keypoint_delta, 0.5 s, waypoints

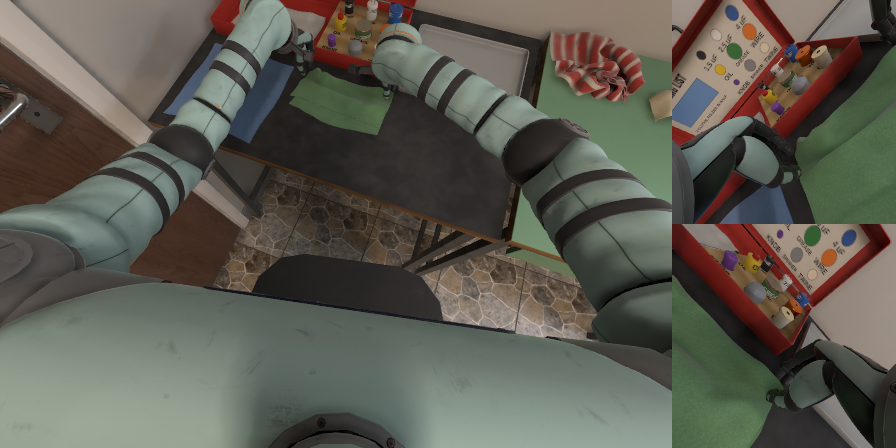R 123 523 513, 0 100 0, 36 0 93, 15, tips 13 25 105, 18 53 105, 3 53 105. L -85 507 573, 0 100 0, -35 0 -94, 15, tips 12 -26 104, 18 -53 105, 3 -53 106. Base. Head 8 66. Camera 548, -2 95 30, 100 2 0

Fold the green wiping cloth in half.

R492480492499499496502499504t500500500i500500500m500500500 L498498487t500500500i500500500m500500500 B500500500
